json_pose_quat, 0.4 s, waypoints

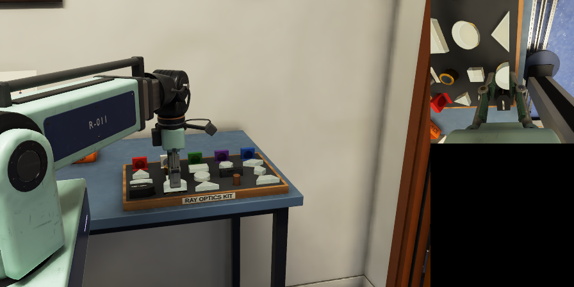R 329 430 55, 0 0 -100, -1 -100 0, 27. Base. Camera 235 -493 462, 20 92 -33, 98 -21 -2
{"arm": {"position": [0.329, 0.430, 0.055], "rotation": [0.001, 1.000, -0.006, 0.000], "gripper": 0.027}, "base": [0.000, 0.000, 0.000]}

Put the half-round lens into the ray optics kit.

{"arm": {"position": [0.328, 0.430, 0.040], "gripper": 0.000}}
